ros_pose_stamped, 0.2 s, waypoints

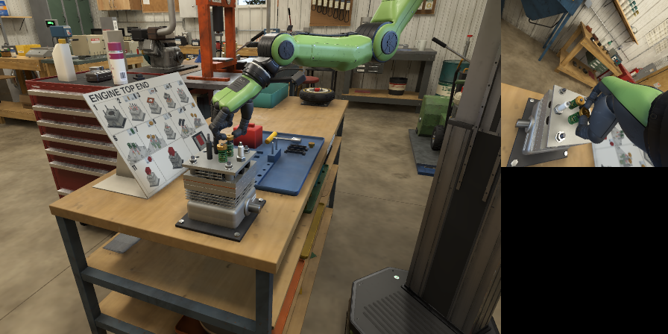R 687 -135 1007, 16 -17 -97, 95 30 10, 8, tips 18 31 106, 18 62 108, 6 45 65, -10 43 57. Base. Camera 917 481 1240, -38 -83 -42, -91 42 -1
pose: {position: {x: 0.6875, y: -0.1347, z: 1.0072}, orientation: {x: 0.591, y: 0.798, z: -0.021, w: 0.116}}
gripper: {position: 0.0078}
thumb: {thumb_x: 0.0181, thumb_y: 0.0305, thumb_z: 0.1063}
index: {index_x: 0.0180, index_y: 0.0620, index_z: 0.1079}
middle: {middle_x: 0.0064, middle_y: 0.0447, middle_z: 0.0649}
ring: {ring_x: -0.0100, ring_y: 0.0425, ring_z: 0.0570}
base: {forward: 0.0000, left: 0.0000, turn_left: 0.000}

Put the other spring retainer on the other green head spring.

pose: {position: {x: 0.6869, y: -0.1345, z: 1.0052}, orientation: {x: 0.591, y: 0.798, z: -0.021, w: 0.116}}
gripper: {position: 0.0000}
thumb: {thumb_x: 0.0161, thumb_y: 0.0325, thumb_z: 0.1053}
index: {index_x: 0.0189, index_y: 0.0570, index_z: 0.1056}
middle: {middle_x: 0.0064, middle_y: 0.0448, middle_z: 0.0649}
ring: {ring_x: -0.0100, ring_y: 0.0426, ring_z: 0.0569}
